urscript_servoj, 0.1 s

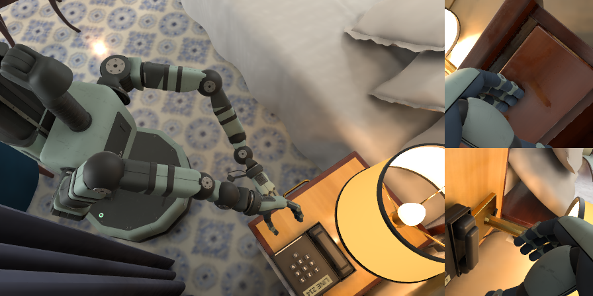R joints 147 -8 8 92 9 7 -56, 673 -156 293, 58 -54 -61, 70 71 3, 58, tips 13 4 104, 17 75 105, 3 75 106, -10 75 102. L joints 81 14 44 70 -35 16 -80, 626 -47 22, 47 -48 -74, -53 51 -68, 62, tips 13 -1 104, 18 -75 105, 4 -76 105, -11 -77 102. Torso joints 329. Camera 613 -326 1247, -15 35 -92, 97 21 -8
servoj([2.5608, -0.1357, 0.1455, 1.6046, 0.1635, 0.1253, -0.9713]) # right
rq_move(70) # right
set_thumb([0.013, 0.004, 0.104]) # right
set_index([0.017, 0.075, 0.105]) # right
set_middle([0.003, 0.075, 0.106]) # right
set_ring([-0.010, 0.075, 0.102]) # right
servoj([1.4204, 0.2499, 0.7707, 1.2247, -0.6185, 0.2752, -1.3909]) # left
rq_move(60) # left
set_thumb([0.013, -0.001, 0.104]) # left
set_index([0.018, -0.075, 0.105]) # left
set_middle([0.004, -0.076, 0.105]) # left
set_ring([-0.011, -0.077, 0.102]) # left
set_torso([0.329])

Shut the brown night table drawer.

servoj([2.5558, -0.1344, 0.1439, 1.5997, 0.1620, 0.1247, -0.9730]) # right
rq_move(71) # right
set_thumb([0.012, 0.004, 0.104]) # right
servoj([1.4205, 0.2403, 0.7745, 1.2109, -0.6021, 0.2707, -1.3803]) # left
rq_move(36) # left
set_thumb([0.012, -0.002, 0.104]) # left
set_index([0.018, -0.085, 0.104]) # left
set_middle([0.004, -0.082, 0.106]) # left
set_ring([-0.011, -0.078, 0.102]) # left
